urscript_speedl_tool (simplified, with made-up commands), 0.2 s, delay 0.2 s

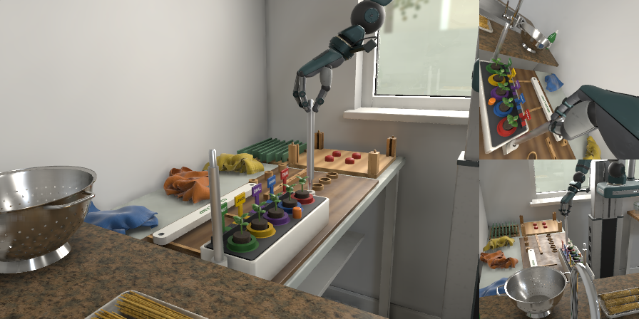R 170 127 946, -6 100 3, -100 -6 7, 3, tips 16 39 124, 22 57 125, 4 57 125. Base. Camera 427, -1 26 97, 100 4 0

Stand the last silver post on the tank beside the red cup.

speedl(in_tool([-0.009, 0.000, 0.038, 0.00, 0.00, 0.04]), a=5)
rq_move(255)
set_thumb([0.000, 0.000, 0.000])
set_index([0.000, 0.000, 0.000])
set_middle([0.000, 0.000, 0.000])
set_base([0.000, 0.000, 0.00])
